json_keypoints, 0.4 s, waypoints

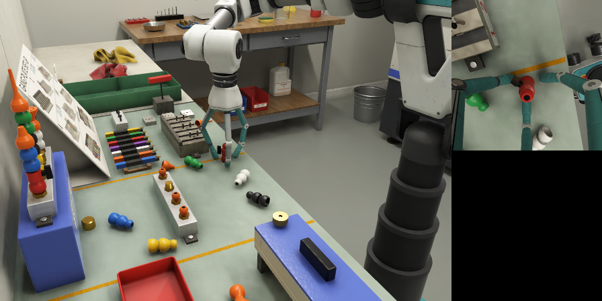R 353 -327 14, 0 0 -100, -60 80 0, 44, tips 0 -28 199, 25 15 200, -25 14 200. Base. Camera 796 452 510, -44 -77 -47, -87 50 -1
{"arm": {"points": [353.2, -326.8, 133.5, 372.4, -352.9, 13.6, 333.8, -301.7, 13.4], "thumb": [0.0, -28.3, 199.4], "index": [25.0, 14.6, 199.8], "middle": [-24.5, 13.8, 199.7]}, "base": [0.0, 0.0, 0.000]}

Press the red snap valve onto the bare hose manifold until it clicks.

{"arm": {"points": [352.7, -328.7, 133.6, 379.3, -347.0, 13.6, 326.1, -311.1, 13.5], "thumb": [0.0, -27.7, 199.2], "index": [24.9, 14.6, 199.9], "middle": [-24.8, 13.9, 199.8]}, "base": [0.0, 0.2, 0.000]}
